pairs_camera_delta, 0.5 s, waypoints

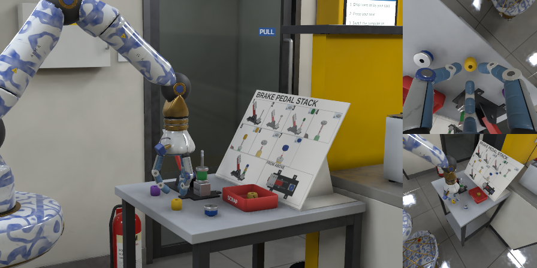R -61 135 1463, 0 98 17, -61 -14 78, 34, tips 0 -25 146, 21 12 146, -22 13 146. Camera 1271, 0 -99 -16

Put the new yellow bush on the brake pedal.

position x=-2 y=+29 z=+6 rotation rx=-0.1 ry=+0.0 rz=+0.3 grip=+8 thumb thumb_x=+0 thumb_y=-4 thumb_z=+0 index index_x=+4 index_y=+2 index_z=+0 middle middle_x=-3 middle_y=+2 middle_z=+0
